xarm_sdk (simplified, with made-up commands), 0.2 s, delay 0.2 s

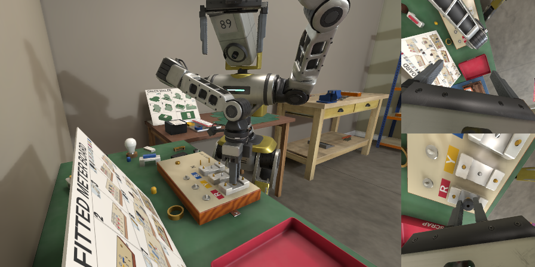R 386 106 878, 0 0 -100, -100 -8 0, 24. L 449 111 1237, 0 1 -100, -42 91 1, 110. Base. Camera 895 288 1183, -82 -48 -29, -50 86 -2
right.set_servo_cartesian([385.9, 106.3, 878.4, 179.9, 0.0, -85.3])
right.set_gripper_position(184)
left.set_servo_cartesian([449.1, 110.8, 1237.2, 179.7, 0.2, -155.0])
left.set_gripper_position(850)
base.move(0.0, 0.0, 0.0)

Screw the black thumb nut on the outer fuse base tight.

right.set_servo_cartesian([386.1, 106.4, 878.6, 179.9, 0.0, -85.2])
right.set_gripper_position(299)
left.set_servo_cartesian([449.0, 110.8, 1237.4, 179.7, 0.2, -155.1])
